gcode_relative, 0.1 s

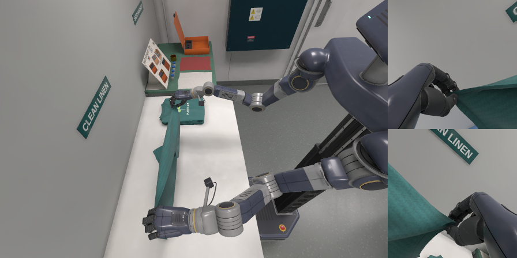R 690 -354 284, 54 0 -84, 84 0 54, 0, tips 17 45 122, 20 60 126, 4 59 125, -13 53 122, -28 55 109. L 692 309 437, 64 0 -77, -77 0 -64, 0, tips 15 -48 121, 23 -58 125, 4 -57 124, -13 -52 122, -28 -54 110. Base. Camera 539 427 1030, 4 -62 -78, -100 1 -5

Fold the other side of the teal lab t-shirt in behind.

T1 G91 G1 X-14.0 Y0.1 Z-12.5 A0.1 B0.4 C-0.1 S0.0
T2 G91 G1 X-14.1 Y-0.3 Z-12.6 A-0.1 B0.8 C0.1 S0.3
